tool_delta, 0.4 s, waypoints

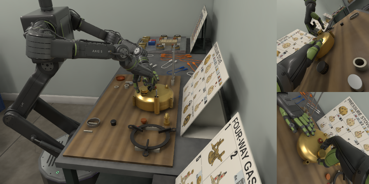R -1 493 967, -1 100 0, 93 0 36, 40, tips 15 19 125, 23 74 126, 7 74 125, -10 40 66, -21 39 59. L 9 573 1141, 9 91 -40, -17 41 90, 30, tips 55 -104 74, 27 -143 97, 4 -154 101, -17 -145 97, -40 -123 85. Base. Camera 601, -3 46 89, 100 5 0

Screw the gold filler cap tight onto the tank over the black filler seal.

R498501500500500438500t500499500i500500500m500500500r500500500l500500500 L501511514491502500485t500500500i500502503m500528522r500500501l500500500 B500500500
